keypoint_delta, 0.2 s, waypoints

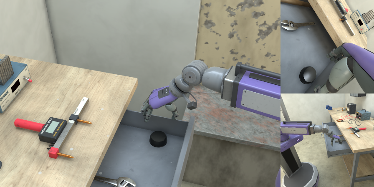R 57 917 916, 4 99 15, -100 4 -1, 80, tips 15 0 122, 21 95 122, 4 95 123, -12 96 120, -28 95 102. Camera 1776, -1 66 75, 100 1 0

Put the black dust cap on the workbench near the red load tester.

R501533493495501511495499497t500500500i500500500m500500500r500500500l500500500
